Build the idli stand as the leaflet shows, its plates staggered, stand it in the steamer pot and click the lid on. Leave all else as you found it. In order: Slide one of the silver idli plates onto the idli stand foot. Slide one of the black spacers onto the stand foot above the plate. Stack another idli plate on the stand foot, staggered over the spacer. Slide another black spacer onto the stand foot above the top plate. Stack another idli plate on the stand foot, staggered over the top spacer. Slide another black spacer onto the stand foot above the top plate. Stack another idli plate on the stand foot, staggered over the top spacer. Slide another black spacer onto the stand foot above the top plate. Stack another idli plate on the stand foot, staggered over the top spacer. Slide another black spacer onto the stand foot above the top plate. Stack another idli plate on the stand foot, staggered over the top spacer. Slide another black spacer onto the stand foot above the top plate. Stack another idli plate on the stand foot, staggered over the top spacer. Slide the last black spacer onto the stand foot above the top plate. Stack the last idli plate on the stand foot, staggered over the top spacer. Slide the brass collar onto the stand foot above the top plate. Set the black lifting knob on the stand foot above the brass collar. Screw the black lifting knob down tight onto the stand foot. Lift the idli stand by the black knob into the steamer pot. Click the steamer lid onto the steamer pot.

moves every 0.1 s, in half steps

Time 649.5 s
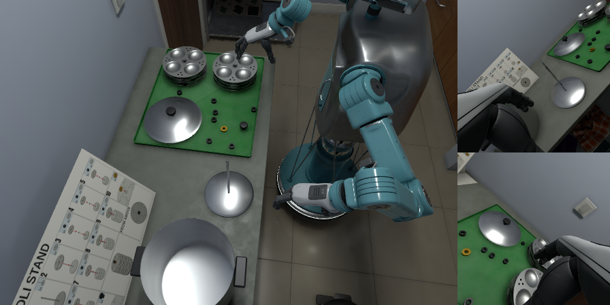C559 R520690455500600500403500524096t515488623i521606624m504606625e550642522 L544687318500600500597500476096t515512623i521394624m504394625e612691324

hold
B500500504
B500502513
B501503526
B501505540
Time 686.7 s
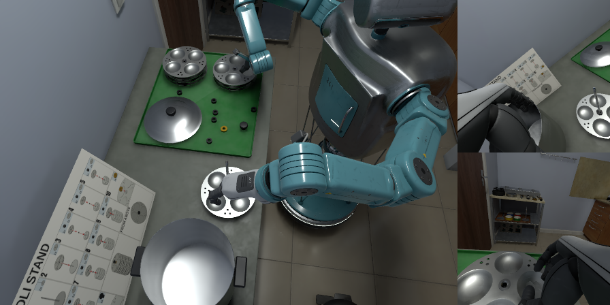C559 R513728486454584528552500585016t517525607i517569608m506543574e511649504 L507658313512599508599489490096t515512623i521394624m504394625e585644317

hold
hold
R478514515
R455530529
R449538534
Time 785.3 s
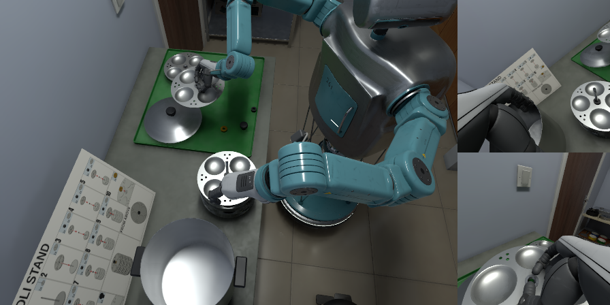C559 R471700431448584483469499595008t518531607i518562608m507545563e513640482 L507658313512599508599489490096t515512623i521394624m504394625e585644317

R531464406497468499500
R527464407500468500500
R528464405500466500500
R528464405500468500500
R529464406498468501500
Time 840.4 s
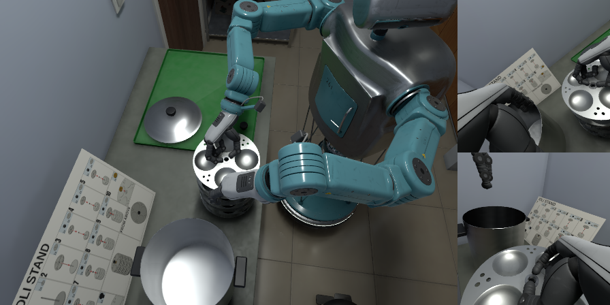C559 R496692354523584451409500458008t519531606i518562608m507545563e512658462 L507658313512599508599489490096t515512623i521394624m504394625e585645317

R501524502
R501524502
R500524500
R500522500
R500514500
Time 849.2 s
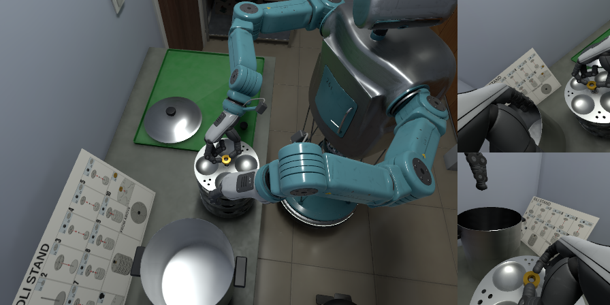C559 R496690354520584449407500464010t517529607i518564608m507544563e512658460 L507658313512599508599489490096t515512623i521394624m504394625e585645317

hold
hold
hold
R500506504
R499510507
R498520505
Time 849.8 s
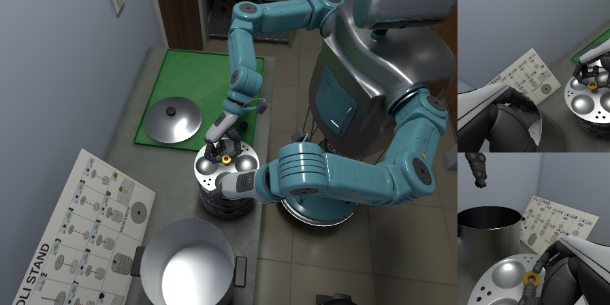C559 R496692355520584449407500464010t517529607i518564608m507544563e512659461 L507658313512599508599489490096t515512623i521394624m504394625e585645317

R499526503
R500530500
R500528500
R500520500
hold
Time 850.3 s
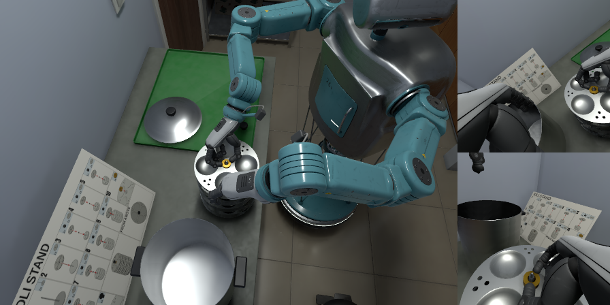C559 R496698355520584449407500464010t518529607i518564608m507544563e511663462 L507658313512599508599489490096t515512623i521394624m504394625e585645317

hold
Rt500504498i501494498m500501500
Rt500501499i500498499m500501500
Rt500499500i500501500m500499500
Rt500498500m500499500
Rt500497501i500502500
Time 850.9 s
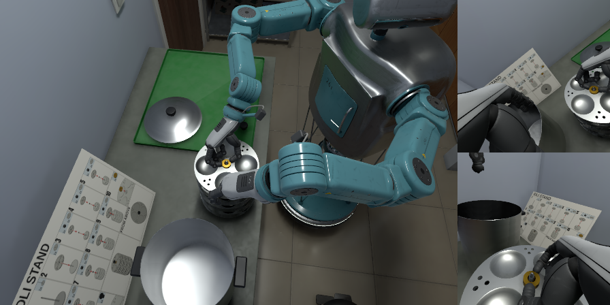C559 R496698355520584449407500464012t518528607i518565608m507544563e511663462 L507658313512599508599489490096t515512623i521394624m504394625e585645317

R500498500t500497501i500503500
Rt499495500i499506500m500500502
Rt498492499i499510499m500499506
Ri499508500m500499507
Rm500499507
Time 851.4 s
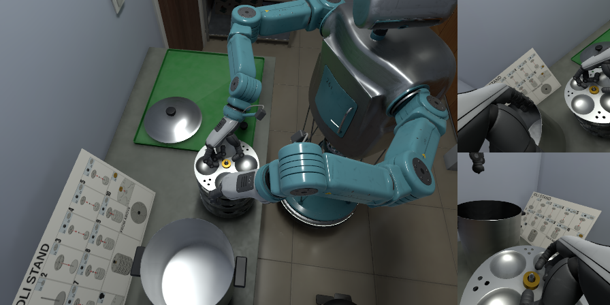C559 R496698355520584449407500464025t516519607i517574607m507543568e511662462 L507658313512599508599489490096t515512623i521394624m504394625e585645317

Rm500500505
Rm500501504
hold
hold
R497498503
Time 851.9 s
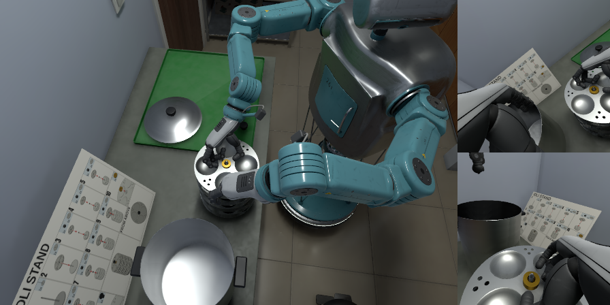C559 R496698355520584449407500464027t516518606i516576608m507544574e511662462 L507658313512599508599489490096t515512623i521394624m504394625e585645317

R490488523
R481478549500498500500
R473474573500492500500
R472476587500486500500
R484498595502482499500
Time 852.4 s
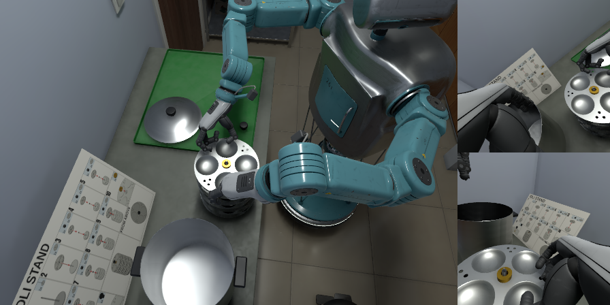C559 R491693369522584450409500459027t516518606i516576608m507544574e508661476 L507658313512599508599489490096t515512623i521394624m504394625e585645317

R500522597502480499500
R513544596500480500500
R518552594500480500500
R520554593501482497500
R520552593501482497500
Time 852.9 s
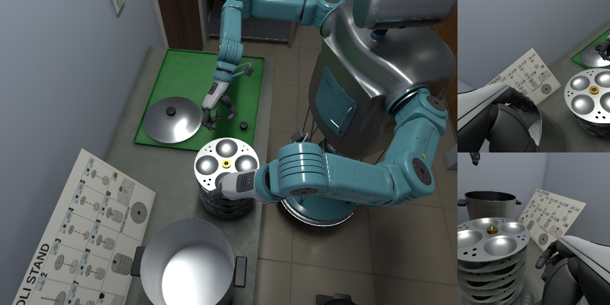C559 R494703395530584455417500444027t516518606i516576608m507544574e508668503 L507658313512599508599489490096t515512623i521394624m504394625e585645317

R520554593500480500500
R520556593500480500500e533520588
R519560589502480499500
R516564584502480499500
R515574574502480499500
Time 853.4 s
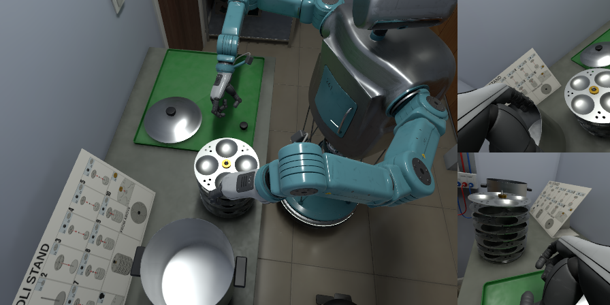C559 R499718419538584461429500430027t516518606i516576608m507544574e517675525 L507658313512599508599489490096t515512623i521394624m504394625e585645317

R512582562500482500500
R510576548500484500500
R507560534500488500500
R503534518
R500512506502498499500
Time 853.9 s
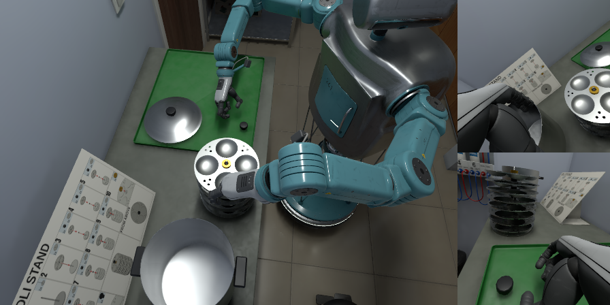C559 R501735431542584465437499422027t516518606i516576608m507544574e522682532 L507658313512599508599489490096t515512623i521394624m504394625e585645317

hold
hold
R521514483
R542528466
R546536460
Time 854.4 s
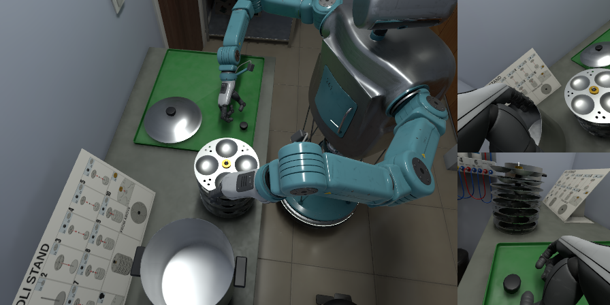C559 R506738427543584466438500422027t516518606i516576608m507544574e521683530 L507658313512599508599489490096t515512623i521394624m504394625e585645317

R538538465
R522536480e493514481
R509530494e496508491
R502518499
hold
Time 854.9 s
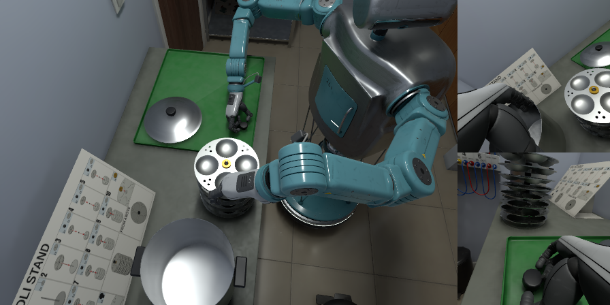C559 R511746423543584466438500422027t516518606i516576608m507544574e519686526 L507658313512599508599489490096t515512623i521394624m504394625e585645317

hold
hold
Rt500503500i500497500
Rt501505500i501495500
Ri501495500
Ri501495500
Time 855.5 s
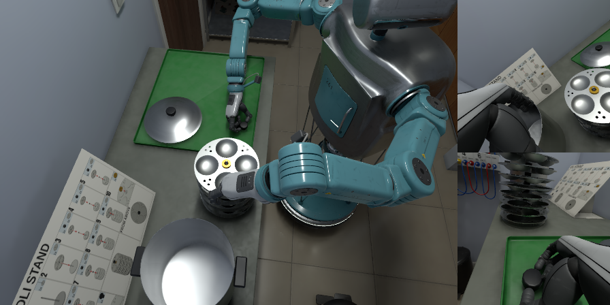C559 R511746423543584466438500422020t517522606i517571608m507544574e519686526 L507658313512599508599489490096t515512623i521394624m504394625e585645317

Ri500495500
Rt500501500i500495500
Rt500503500i500495500
Ri500499500
Rt500501499i500498499
Rt500503498i501496497m500500497
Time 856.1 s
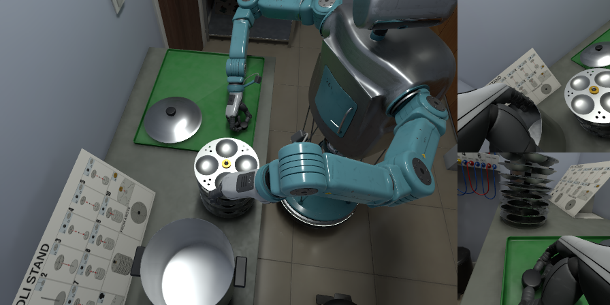C559 R511746423543584466438500422016t517524607i517566608m507544574e519686526 L507658313512599508599489490096t515512623i521394624m504394625e585645317

Rt500505498i501493497
Rm500500497
R500494500t500506498i501492497m500500497
R499470498m500500497
R499444492500502500500m500500497
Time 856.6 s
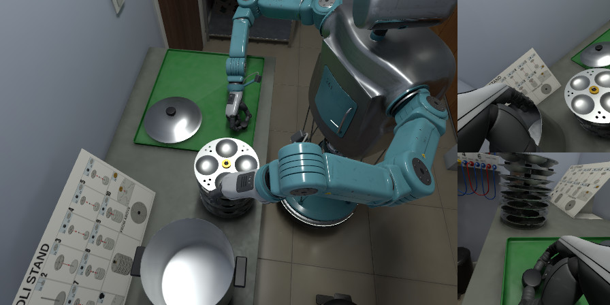C559 R511744423543584466438500422015t517525607i517566608m507544569e519686527 L507658313512599508599489490096t515512623i521394624m504394625e585645317

R495426472500510500500
R490420448500518500500m500500497
R485418431500524500500
R485418424500526500500
R484418422498528501500m500500497
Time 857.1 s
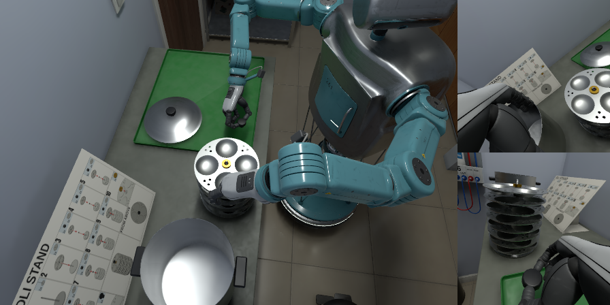C559 R508723409537584460426500433015t517525607i517566608m507544565e513680518 L507658313512599508599489490096t515512623i521394624m504394625e585645317

R484420422498528501500e469468422
R484420422500528500500
R484418422500530500500
R486420422500530500500
R485420420500528500500
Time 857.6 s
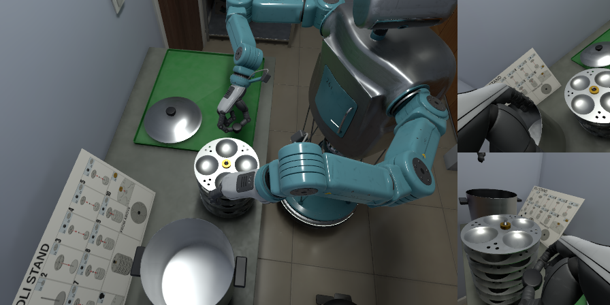C559 R503702387525584452411500455015t517525607i517566608m507544563e507671495 L507658313512599508599489490096t515512623i521394624m504394625e585645317

R485422420500528500500
R484428416499528503500
R481452409499528503500
R480476402500528500500
R481496411500526500500
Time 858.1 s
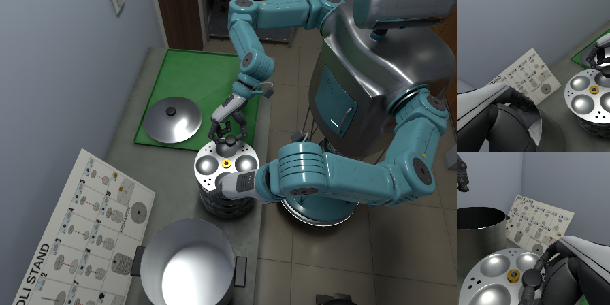C559 R498686364512584447402501479015t517525607i517566608m507544563e510660466 L507658313512599508599489490096t515512623i521394624m504394625e585645317

R484506429499520503500
R491506461499510503500
hold
hold
hold
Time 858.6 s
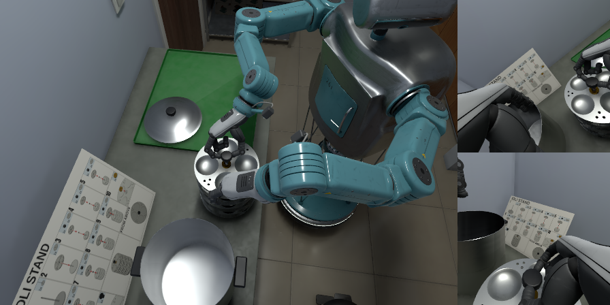C559 R496687354506584446401500488015t517525607i517566608m507544563e514659455 L507658313512599508599489490096t515512623i521394624m504394625e585645317

R500502500
hold
R500502500
R500502500
hold
hold
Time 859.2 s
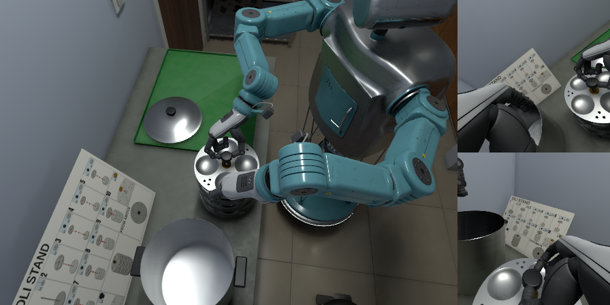C559 R496688354506584446401500488015t517525607i517566608m507544563e514660455 L507658313512599508599489490096t515512623i521394624m504394625e585645317

R498504501
R497506503
R497512503
R499514503
R500516500
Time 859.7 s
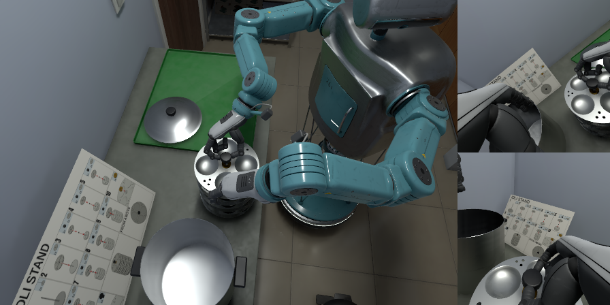C559 R496690355506584446401500488015t517525607i517566608m507544563e514661456 L507658313512599508599489490096t515512623i521394624m504394625e585645317

R500516500
R500512500
hold
hold
hold
Rt500503499i500496499m500501500
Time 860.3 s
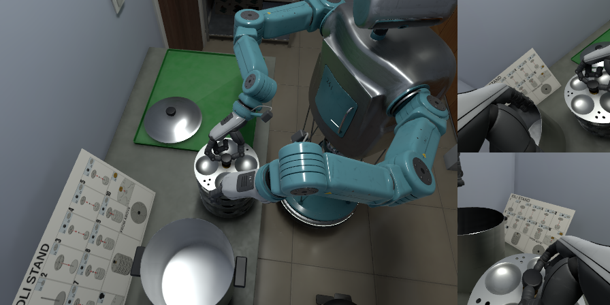C559 R496692355506584446401500488016t517525607i517566608m507544563e513662456 L507658313512599508599489490096t515512623i521394624m504394625e585645317

Rt499500500i500499500m500499500
R497502499t500499500i500501500m500499500
Rt500498500i500502500m500499500
Rt500497500i500503500m500501500
Rt499497500i499503500
Rt498492501i499509500m500500504
Rt498493500m500499507
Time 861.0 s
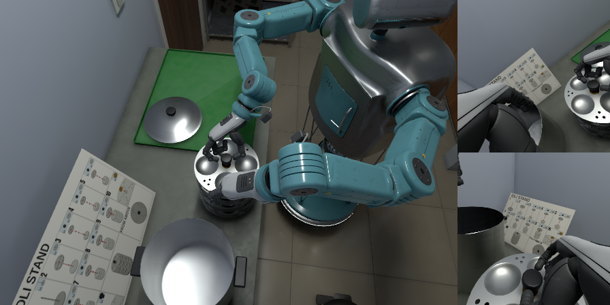C559 R496692354506584446401500488026t516518607i516574608m507544565e514662456 L507658313512599508599489490096t515512623i521394624m504394625e585645317

Rt499496500m500499508
Rt501500499m500500506
Rm499501504
Rm499501503
hold
Rm500500501
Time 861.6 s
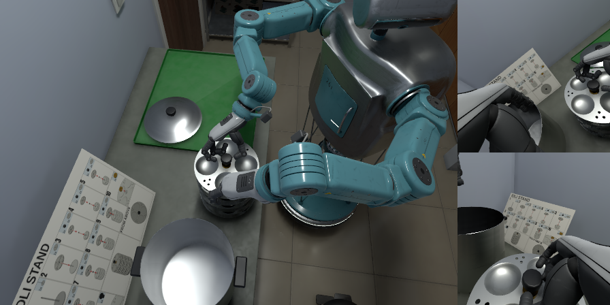C559 R496692354506584446401500488029t517517607i516577608m506544574e514662456 L507658313512599508599489490096t515512623i521394624m504394625e585645317

R499494513
R497484536
R494476561500498500500
R492472577499492498500
R496472588499488498500
